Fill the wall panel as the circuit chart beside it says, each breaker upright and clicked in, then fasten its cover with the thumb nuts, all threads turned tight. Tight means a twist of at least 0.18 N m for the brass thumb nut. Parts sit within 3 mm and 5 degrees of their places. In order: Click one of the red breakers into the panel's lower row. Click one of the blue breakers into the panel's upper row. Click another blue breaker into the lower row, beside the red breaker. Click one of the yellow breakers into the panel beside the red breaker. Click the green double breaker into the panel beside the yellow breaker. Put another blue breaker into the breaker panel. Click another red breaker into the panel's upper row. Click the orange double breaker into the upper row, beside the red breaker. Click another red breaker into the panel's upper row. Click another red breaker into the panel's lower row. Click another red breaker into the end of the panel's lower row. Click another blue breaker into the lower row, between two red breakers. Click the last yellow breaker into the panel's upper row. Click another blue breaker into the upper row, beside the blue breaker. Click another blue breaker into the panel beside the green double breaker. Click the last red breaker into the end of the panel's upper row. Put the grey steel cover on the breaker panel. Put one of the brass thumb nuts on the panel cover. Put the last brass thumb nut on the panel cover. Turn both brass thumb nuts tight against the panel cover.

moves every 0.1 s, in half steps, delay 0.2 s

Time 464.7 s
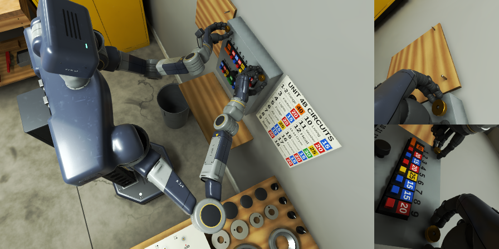C567 R576663370591500541461468586036t515522624i523572625m506572626r490541566l478540559e520665251 L548663431591500541541479411036t515479625i524427625m507428625r490460566l478461560e466711415

Re503436516
hold
hold
hold
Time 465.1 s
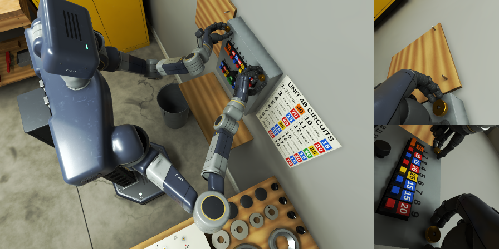C567 R576663370591500541461468586036t515522624i523572625m506572626r490541566l478540559e521650253 L548663431591500541541479411036t515479625i524427625m507428625r490460566l478461560e467712415

hold
Rt500504501i500495500m500494500 Lt500494500i500505500m500505500
Rt500510501 Li500510500
Ri500495500m500494500 Li500505500m500505500
Rt500505500i500495500m500494500 Lt500495500i500505500m500501500
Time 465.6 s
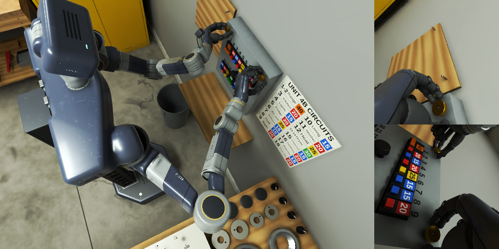C567 R576663370591500541461468586032t515523624i523570625m506570626r490541566l478540559e521649253 L548663431591500541541479411031t515476625i524430625m507430625r490460566l478461560e466711415

Rt500499499i500495500 Lt500499500i499502500m500501500
Rt500507498i500499500m500498499r500500499l501500500 Lt501493498i499506499m500504499r500500498l501500499
Rt501518495i499495498m500495497r500500497l501500498 Lt501484495i498510497m499509497r500500497l501500497
Rt502529490i499491496m500491495 Lt502475490i498515495m499513494r500500497
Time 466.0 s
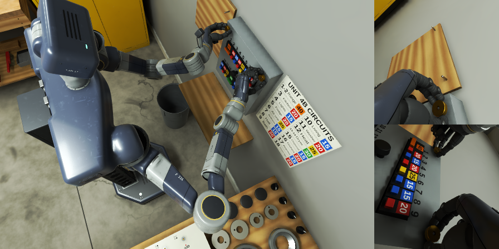C567 R576663370591500541461468586023t515526625i524564626m506564626r490541566l478540559e521649253 L548663431591500542541479411024t515471625i524434626m507432626r490460566l478461560e466711415

R494498500504500501500t503531488i499489496m499489495r500500497l501500497 L497498499510500505500t501484495i498510497m499509497r500500497
R493500498522500509500i498488496m499488495r500500497 L497500499548500522500t502483494i498511496m500510496r500500497l501499497
R493502498543498519500t503528489r500500497l501500498e508586499 L497500497585500538500t502480493i498513496m500511496r500500497
R493502498560498526500r500500497l500500498 L497502499603502547500t502478491i498514495m500512495r500500497
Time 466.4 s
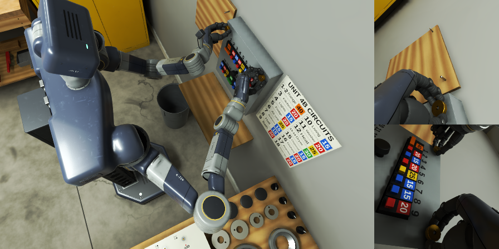C567 R577663370591500541462465585019t515530624i524564625m506564625r490541563l479540557e521650253 L548663431591500542542488410019t515468623i524435625m506433625r490460563l479461557e466711415

R492502501571500533500t504527490r500500497l500500498e507626525 L496502499606502548500r500499497l500500498e426518566
R492502503581500538500e504628543 L496502499603502547500l500500498
R492502503588500539500i499487496m500487494r500501497l500501498e498632562 L496500501603502547500t500482493i498511496m500510496r500499497l500500498
R492500503593500542500e493626579 L494500502603502547500t500486495i498509497m500508497l500499498
